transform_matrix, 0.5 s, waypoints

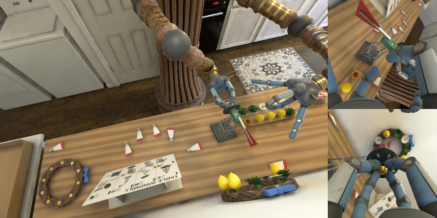R 666 84 1038, 100 6 -1, 6 -91 42, 20, tips 0 -20 178, 20 0 178, 1 20 178, -19 0 178. L 760 202 1112, 4 -76 -64, 5 -64 77, 30, tips 0 24 163, 146 0 158, 0 -25 163, -146 0 157. Base. Camera 989 -268 1754, -47 2 -88, 20 98 -9
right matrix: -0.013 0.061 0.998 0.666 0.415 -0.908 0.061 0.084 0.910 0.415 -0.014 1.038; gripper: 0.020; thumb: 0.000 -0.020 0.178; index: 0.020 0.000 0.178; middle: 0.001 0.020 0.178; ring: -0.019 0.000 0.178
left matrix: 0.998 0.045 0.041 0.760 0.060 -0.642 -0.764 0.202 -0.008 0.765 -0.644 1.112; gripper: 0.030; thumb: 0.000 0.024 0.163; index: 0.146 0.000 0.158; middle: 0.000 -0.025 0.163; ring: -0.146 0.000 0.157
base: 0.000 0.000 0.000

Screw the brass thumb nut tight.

right matrix: -0.025 0.055 0.998 0.664 0.569 -0.820 0.059 0.084 0.822 0.570 -0.010 1.038; gripper: 0.028; thumb: 0.000 -0.024 0.178; index: 0.025 0.000 0.178; middle: 0.001 0.024 0.178; ring: -0.023 0.000 0.178
left thumb: 0.000 0.024 0.162; index: 0.145 0.000 0.158; middle: 0.000 -0.025 0.162; ring: -0.146 0.000 0.158
